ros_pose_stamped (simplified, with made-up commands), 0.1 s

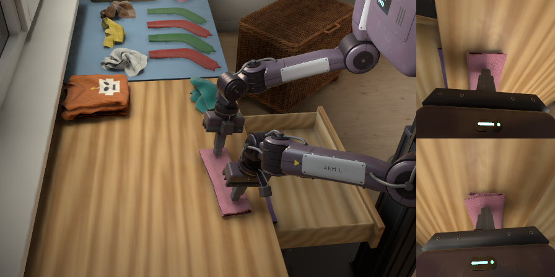R 456 -167 797, 18 20 -96, -97 -10 -20, 0. L 435 16 797, 22 -15 -96, 97 10 21, 0. Base. Camera 645 842 1717, -12 -75 -65, -99 13 3
right_pose: {position: {x: 0.4555, y: -0.1672, z: 0.7967}, orientation: {x: -0.742, y: 0.657, z: -0.002, w: 0.133}}
right_gripper: {position: 0.0000}
left_pose: {position: {x: 0.4351, y: 0.0164, z: 0.7970}, orientation: {x: 0.670, y: 0.730, z: 0.019, w: 0.133}}
left_gripper: {position: 0.0000}
base: {forward: 0.0000, left: 0.0000, turn_left: 0.000}

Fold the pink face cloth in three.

right_pose: {position: {x: 0.4564, y: -0.1673, z: 0.7899}, orientation: {x: -0.743, y: 0.657, z: -0.006, w: 0.132}}
left_pose: {position: {x: 0.4346, y: 0.0164, z: 0.7912}, orientation: {x: 0.670, y: 0.730, z: 0.019, w: 0.134}}
base: {forward: 0.0001, left: 0.0001, turn_left: 0.000}
